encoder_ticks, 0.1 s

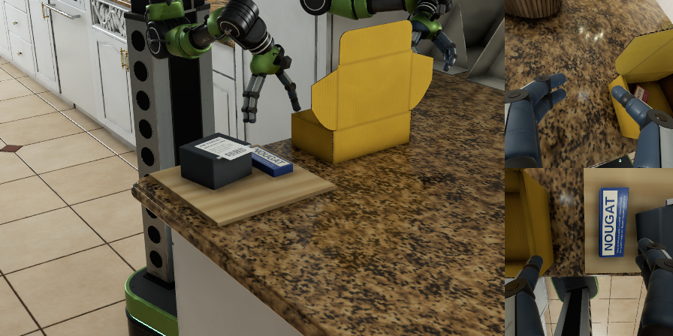R joints 14 6 109 39 -103 94, 526 -263 1047, 19 -8 -98, -16 -99 5, 126, tips 0 -72 146, 12 71 147, -12 71 147. L joints 14 23 77 70 -98 43, 694 174 1094, 61 -50 -62, -50 -85 19, 60, tips 0 39 145, 12 -38 147, -12 -38 147. Torso joints 787. Base. Camera 1658 -1564 1651, -62 67 -40, 74 67 -2
2203,2111,3293,2495,873,3121,126,0,-72,146,12,71,147,-12,71,147,2204,2310,2920,2849,938,2537,60,0,39,145,12,-38,147,-12,-38,147,787,0,0,2048

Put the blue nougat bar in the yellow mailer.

2228,2109,3299,2477,867,3143,125,0,-71,146,12,70,147,-12,71,147,2204,2310,2920,2849,938,2537,60,0,39,146,12,-38,147,-12,-38,147,787,0,0,2048
